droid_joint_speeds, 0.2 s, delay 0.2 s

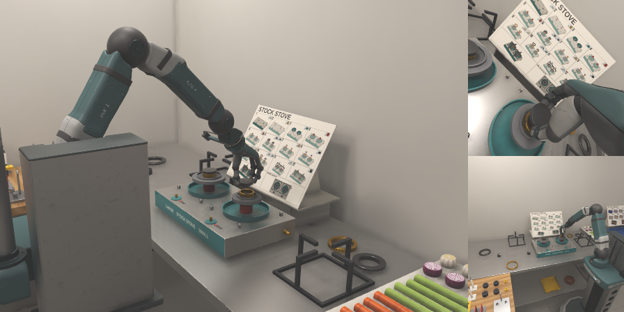R joints 85 24 110 10 0, 121 -562 187, 0 1 -100, 8 -100 -1, 46, tips 15 15 124, 24 76 125, 6 76 125. Torso joints 684. Base. Camera -1035 274 695, 79 -54 -29, -56 -83 1

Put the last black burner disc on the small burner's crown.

[0.00, 0.00, 0.01, -0.01, 0.00, 0.68, 0.000, 0.000, 0.000, 0.000, 0.000, 0.000, 0.000, 0.000, 0.000, 0.000, 0.000, 0.000, 0.00]
